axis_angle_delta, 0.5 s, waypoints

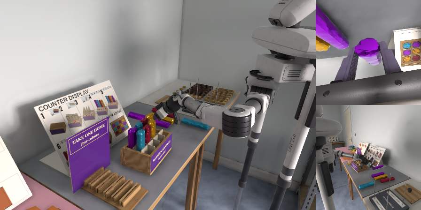R 719 -161 72, 57 -43 -70, 55 84 -7, 38. Base. Camera 819 915 633, -11 -91 -40, -99 10 3

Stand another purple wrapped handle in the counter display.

position: -4.4 2.9 14.6; rotation: -0.65 0.33 0.68 34.7; gripper: 3.5
base: 0.0 0.0 0.0
